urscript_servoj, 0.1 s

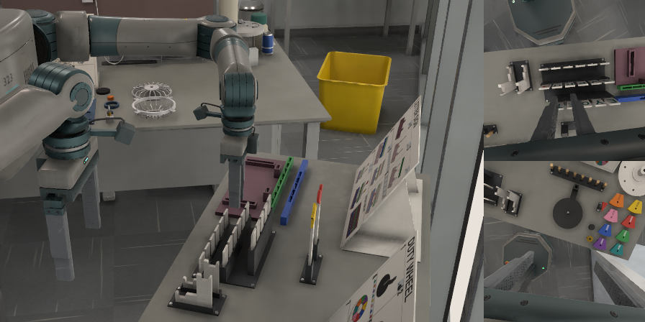R joints 104 79 -80 138 -70 103 -118, 363 -383 332, 0 0 -100, 0 -100 0, 128. L joints 87 22 -91 102 87 -89 74, 570 43 181, 0 1 -100, 11 99 1, 26. Torso joints 735. Base. Camera 682 -1197 921, -7 88 -46, 100 9 2
servoj([1.8173, 1.3773, -1.4007, 2.4139, -1.2265, 1.8019, -2.0602]) # right
rq_move(0) # right
servoj([1.5193, 0.3820, -1.5799, 1.7852, 1.5168, -1.5599, 1.2910]) # left
rq_move(203) # left
set_torso([0.735])
set_base([0.000, 0.000, 0.0000])

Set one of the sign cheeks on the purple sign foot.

servoj([1.8184, 1.3773, -1.4027, 2.4153, -1.2266, 1.8029, -2.0588]) # right
servoj([1.4768, 0.2395, -1.5957, 1.7500, 1.4686, -1.5407, 1.3741]) # left
set_base([0.000, 0.000, -0.0006])
